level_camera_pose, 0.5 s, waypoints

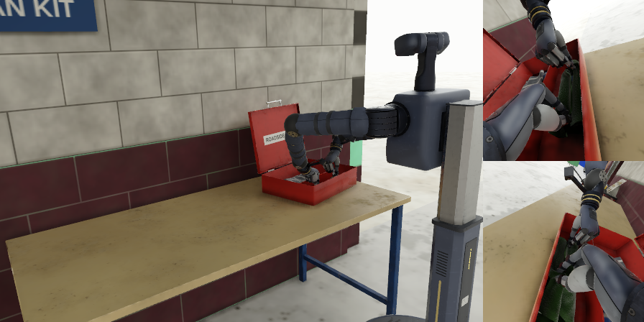R 462 612 1944, 16 96 -22, -80 -1 -60, 0, tips 16 40 125, 22 55 126, 7 45 63, -10 43 56, -22 42 51. L 354 645 1862, 25 97 5, -38 15 -91, 0, tips 16 -39 126, 16 -52 126, 7 -45 63, -10 -42 56, -22 -42 51. Base. Camera 697, -1 25 97, 100 4 0
R615653736516596478420499440000t500500500i500500500m500500500r500500500l500500500 L589661715525597505462515409000t500500500i500500500m500500500r500500500l500500500 B500500500

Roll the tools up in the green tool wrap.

R615652736516596478420500440000t500520492i498481492 Lt501478491i504519491r500501500 B500500499
